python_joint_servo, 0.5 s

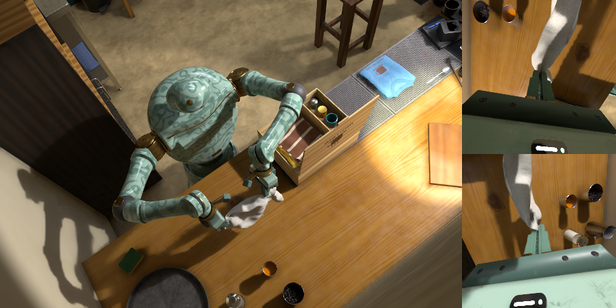R joints 130 45 -91 97 -106 104 -71, 556 -191 275, 24 22 -95, 97 1 24, 2. L joints 131 16 -94 85 -102 95 -50, 557 0 265, 24 -21 -95, -97 0 -25, 3. Torso joints 218. Base. Camera 1007 -249 1650, -43 16 -89, 60 79 -15
right.servo_j([2.263, 0.791, -1.594, 1.686, -1.844, 1.819, -1.246])
right.gripper.move(0.002)
left.servo_j([2.279, 0.282, -1.646, 1.487, -1.782, 1.654, -0.875])
left.gripper.move(0.003)
torso.move(0.218)
base.move(0.000, 0.000, 0.000)

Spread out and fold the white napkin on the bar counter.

right.servo_j([2.263, 0.791, -1.595, 1.686, -1.844, 1.819, -1.247])
right.gripper.move(0.000)
left.gripper.move(0.006)
